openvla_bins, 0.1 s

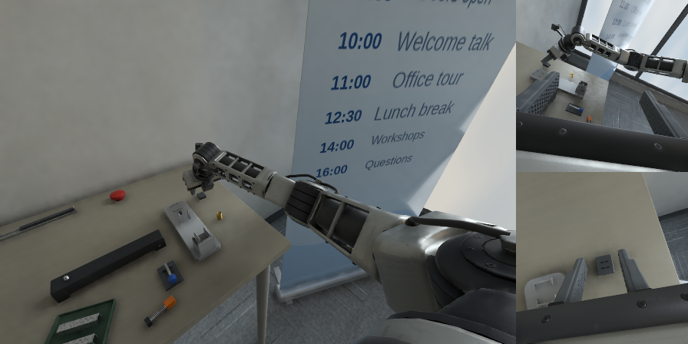R -202 58 707, -33 47 82, 81 -30 50, 44. L -333 69 204, 70 -20 69, 72 21 -66, 110. Base. Camera 1207, 0 -85 -52

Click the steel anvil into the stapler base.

128 132 131 128 128 128 101 128 128 128 128 128 128 255 128 128 128
